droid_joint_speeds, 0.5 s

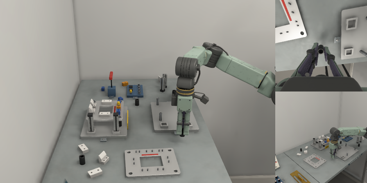R joints 31 108 -78 102 -70 97 -102, 668 186 64, 1 0 -100, -7 -100 0, 17. Torso joints 569. Base. Camera 770 1215 669, 6 -91 -40, -100 -6 -1

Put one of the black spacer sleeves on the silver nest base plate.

[0.52, 0.06, 0.22, 0.24, 0.16, 0.09, 0.29, 1.00, 0.000, 0.000, 0.000, 0.000]
